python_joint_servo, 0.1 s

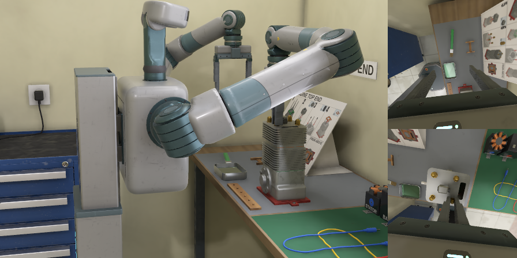R joints 115 9 -85 104 -64 92 -83, 450 66 1114, 0 0 -100, 0 -100 0, 13. L joints 131 72 -96 115 117 -114 -43, 421 433 1164, 0 0 -100, 100 -2 0, 108. Torso joints 650. Base. Camera -190 -1444 1428, 23 95 -21, 97 -24 0
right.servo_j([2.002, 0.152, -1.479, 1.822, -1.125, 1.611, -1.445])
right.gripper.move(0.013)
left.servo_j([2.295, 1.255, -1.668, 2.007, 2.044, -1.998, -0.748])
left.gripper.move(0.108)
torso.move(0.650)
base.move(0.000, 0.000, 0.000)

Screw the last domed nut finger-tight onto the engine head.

right.servo_j([2.073, 0.154, -1.560, 1.823, -1.077, 1.530, -0.871])
right.gripper.move(0.000)
left.servo_j([2.296, 1.256, -1.667, 2.007, 2.044, -1.999, -0.749])
